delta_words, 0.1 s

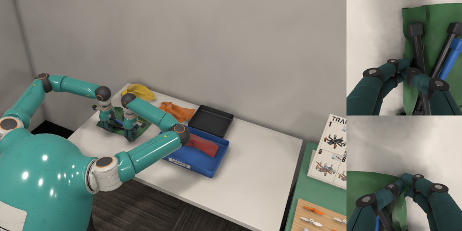R -148 1140 1201, 3 100 5, -44 5 -90, 0, tips 0 -7 146, 12 3 147, -12 4 148. L -267 1139 1260, 4 99 10, 49 -11 86, 0, tips 0 1 144, 12 1 146, -12 1 146. Base. Camera 1163, 3 64 77, 100 -5 0

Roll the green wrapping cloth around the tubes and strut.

R left 1 up 7t500527483i500479489m500476487 L up 6t500478485i500519489m500518489 B500500500
